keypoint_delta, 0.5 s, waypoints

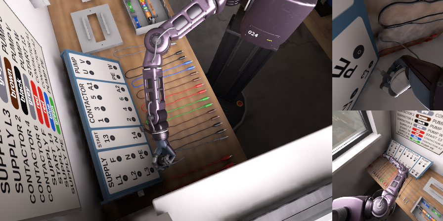R 11 855 73, -30 0 -95, 75 62 -23, 1, tips 18 30 90, 15 49 92, 5 38 53, -8 37 47, -19 35 42. Base. Camera 958, 4 94 34, 100 -4 0

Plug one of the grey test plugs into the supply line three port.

R496510499501509499495503501t501512493i502490494m500500500r500500499l501501500
